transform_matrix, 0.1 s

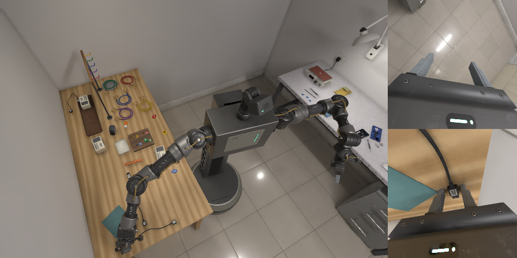R 402 -802 16, 6 -42 -91, 99 14 0, 38. L 411 587 210, 46 11 -88, 63 -74 23, 86. Base. Camera 614 -463 1450, -52 18 -83, 28 96 3
right matrix: -0.128 0.990 0.062 0.402 0.899 0.142 -0.415 -0.802 -0.420 0.003 -0.908 0.016; gripper: 0.038
left matrix: 0.626 0.631 0.459 0.411 0.664 -0.740 0.112 0.587 0.410 0.235 -0.881 0.210; gripper: 0.086
base: 0.000 0.000 0.000

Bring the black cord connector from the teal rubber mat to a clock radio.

right matrix: -0.128 0.990 0.063 0.402 0.899 0.143 -0.415 -0.801 -0.419 0.004 -0.908 0.016; gripper: 0.000
